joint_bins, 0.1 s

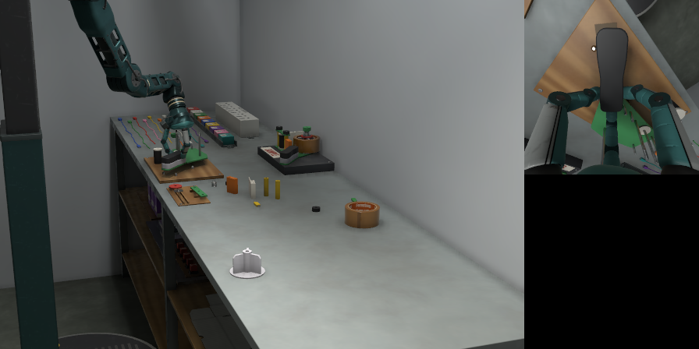R joints -47 25 60 -33 -105 -61, 393 261 872, 0 4 -100, -26 96 4, 29, tips 0 -24 151, 21 12 152, -18 10 151. Torso joints 820. Base. Camera -117 -2298 1526, 29 92 -27, 95 -30 0

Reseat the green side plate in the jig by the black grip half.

127 127 129 126 130 125 24 128 128 128 128 128 128 128 128 128 128 128 128 128
